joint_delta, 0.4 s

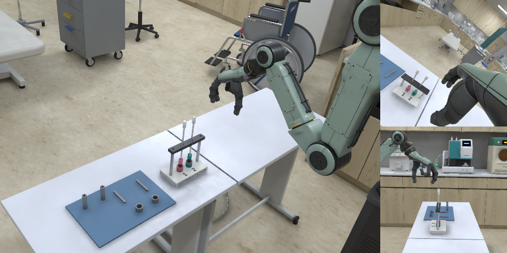R joints 8 -3 135 3 -95 -3, 495 -26 1061, 0 0 -100, 100 -6 0, 84, tips 19 5 149, 31 108 150, 8 107 150, -14 48 80. Torso joints 786. Camera -179 942 1742, 54 -63 -56, -71 -69 9

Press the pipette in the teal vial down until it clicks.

done
